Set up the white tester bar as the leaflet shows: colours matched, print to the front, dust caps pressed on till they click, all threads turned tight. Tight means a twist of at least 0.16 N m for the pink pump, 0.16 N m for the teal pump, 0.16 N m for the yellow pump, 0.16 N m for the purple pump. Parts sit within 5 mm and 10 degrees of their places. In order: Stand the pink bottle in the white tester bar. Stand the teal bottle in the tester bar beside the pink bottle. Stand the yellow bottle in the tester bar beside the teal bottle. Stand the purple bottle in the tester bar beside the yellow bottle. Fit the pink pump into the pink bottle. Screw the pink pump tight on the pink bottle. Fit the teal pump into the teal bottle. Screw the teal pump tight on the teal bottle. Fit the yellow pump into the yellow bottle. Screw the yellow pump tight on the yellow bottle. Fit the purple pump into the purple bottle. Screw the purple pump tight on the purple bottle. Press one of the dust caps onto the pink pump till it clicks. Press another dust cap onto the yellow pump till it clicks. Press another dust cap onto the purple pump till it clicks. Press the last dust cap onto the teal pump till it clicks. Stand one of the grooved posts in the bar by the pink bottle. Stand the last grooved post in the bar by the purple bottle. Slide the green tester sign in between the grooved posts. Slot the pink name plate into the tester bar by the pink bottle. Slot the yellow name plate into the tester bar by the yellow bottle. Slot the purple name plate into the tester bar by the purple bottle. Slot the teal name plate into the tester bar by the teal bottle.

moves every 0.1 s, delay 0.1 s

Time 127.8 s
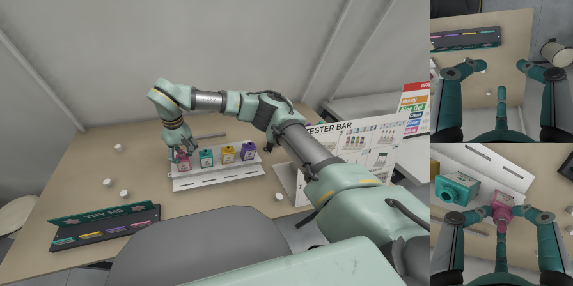C548 R470611337500600500401500487040t500472647i524514646m476514646e540563335 L373574281500600499420500440058t500537647i532482646m467482647e357543219 E488548

R501498500500492500500
R501498500500477500500
R502498499500460500500
R502498499500448501500
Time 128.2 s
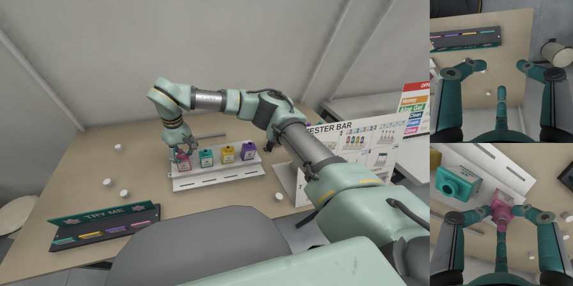C548 R470611337500600500405500470040t500472647i524514647m476514646e540562335 L373574281500600499420500440058t500537647i532482646m467482647e357543219 E488548

R502498499500443501500
R501498499500441500500
R501499499500440500500
R501499499500440500500
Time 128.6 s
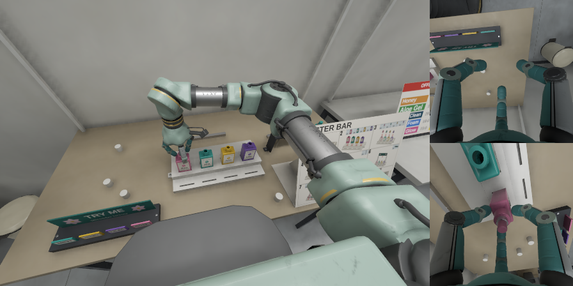C548 R470611337500600500449500414040t500472647i524514647m476514646e541556335 L373574281500600499420500440058t500537647i532482646m467482647e357543219 E488548

R501499499500440500500
R501498499500440500500e498490500
R501498499500440500500
R501498499500440500500
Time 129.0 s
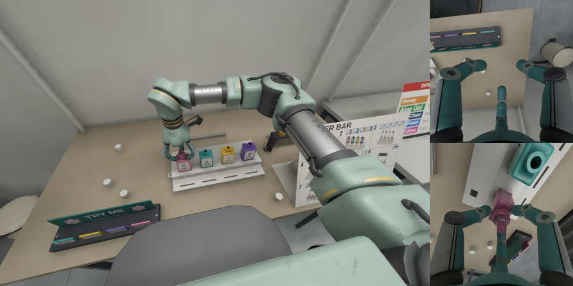C548 R470612337500600500524500403040t500472647i524514647m476514646e541551335 L373575281500600499420500440058t500537647i532482646m467482647e357543219 E488548

R502499499500440500500
R502499499500440500500
R502499499500440500500
R501499499500440500500
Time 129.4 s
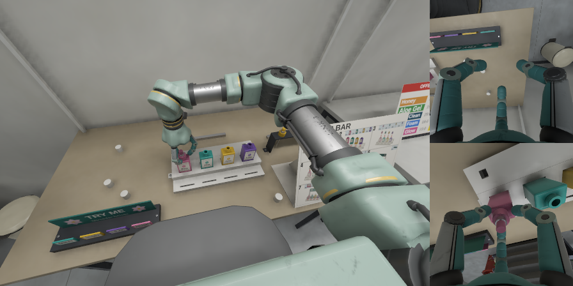C548 R470612337500600500585500447040t500472647i524514647m476514646e541546335 L373575281500600499420500440058t500537647i532482646m467482647e357543219 E488548

R501498499500440500500
R501498499499440500500
R501498499500440500500
R501499499500441501500e497494498
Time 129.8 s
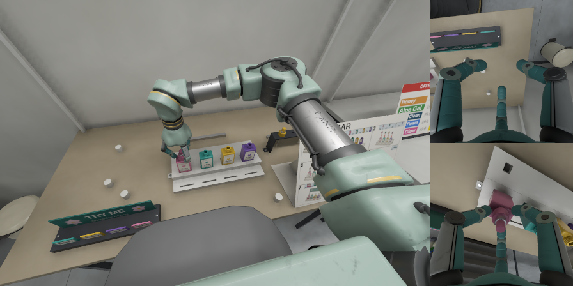C548 R470612337501600500598499521040t500472647i524514647m476514646e540541335 L373575281500600499420500440058t500537647i532482646m467482647e357543219 E488548

R502499499500440501500
R502499499499440500500
R501497500500440500500
R501498499500440500500
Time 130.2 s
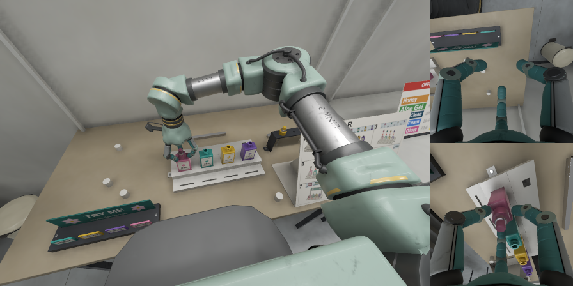C548 R470610337500600500556500583040t500472647i524514647m476514646e540537334 L373573281500600499420500440058t500537647i532482646m467482647e357543219 E488548

R501499499500443500500
R501499499500448500500
R501499499500461500500
R502499499500479500500
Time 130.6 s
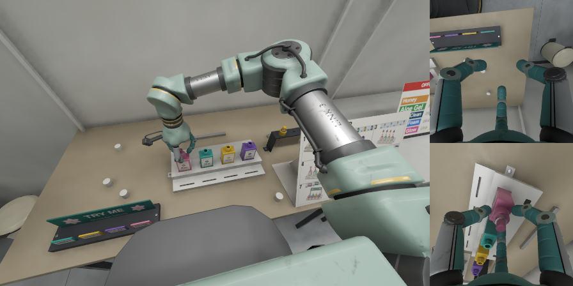C548 R470610337500600500496500600040t500472647i524514647m476514646e539533333 L373573281500600499420500440058t500537647i532482646m467482647e357543219 E488548

hold
R501499499500499500500
hold
R501499499
